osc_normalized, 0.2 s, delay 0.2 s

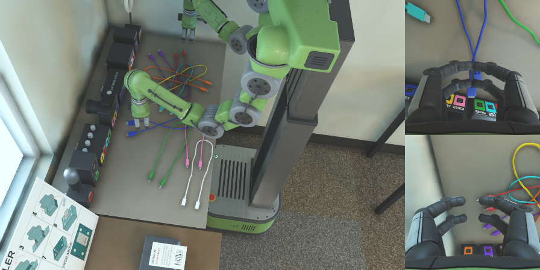R 369 -406 73, 0 0 -100, 0 100 0, 21, tips 18 -18 131, 18 18 131, -18 18 131, -18 -18 131. L 488 108 52, 0 0 -100, -30 95 0, 0, tips 18 7 131, 18 -7 131, -18 -8 130, -18 6 130. Base. Camera 230 1005 1337, 0 -57 -82, -99 -12 8

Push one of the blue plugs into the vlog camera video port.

[0.000, 0.000, 0.000, 0.000, 0.000, 0.000, 0.67, 0.000, 0.000, 0.000, 0.000, 0.000, 0.000, 0.000, 0.000, 0.000, 0.000, 0.000, 0.000, 0.058, -0.135, -0.083, -0.004, 0.005, -0.123, 1.00, 0.003, 0.014, 0.008, 0.000, -0.025, 0.018, 0.000, -0.026, 0.019, 0.000, 0.020, 0.014, 0.000, 0.000, 0.000]
